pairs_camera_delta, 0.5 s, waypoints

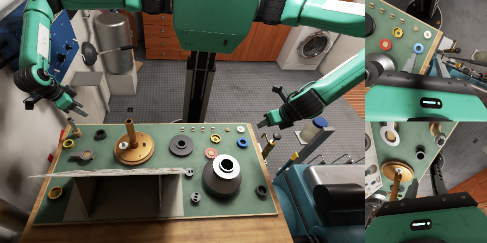R -398 -47 790, 29 40 87, -62 -62 49, 45. L 334 8 792, -18 29 94, 95 -21 25, 52. Base. Camera 1685, 6 -65 -76

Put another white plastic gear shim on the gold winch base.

R: position x=-2 y=-3 z=-2 rotation rx=+0.2 ry=-0.5 rz=+0.0 | L: position x=-37 y=+6 z=+171 rotation rx=+15.2 ry=-14.8 rz=-6.2
